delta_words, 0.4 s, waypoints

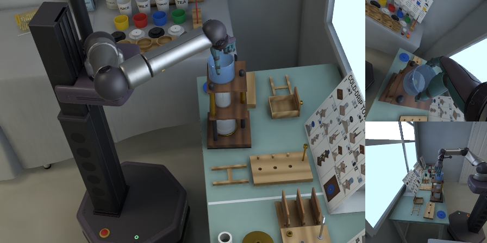R 18 1125 1367, 4 100 0, 20 -1 98, 91, tips 14 -7 124, 24 99 125, 6 99 125, -10 43 56, -22 42 51. Base. Camera 1490, -7 72 69, 99 10 0

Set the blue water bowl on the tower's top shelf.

R right 0 tipaway 0 open 5t501493498i500507499m500507500r500499504l501497507
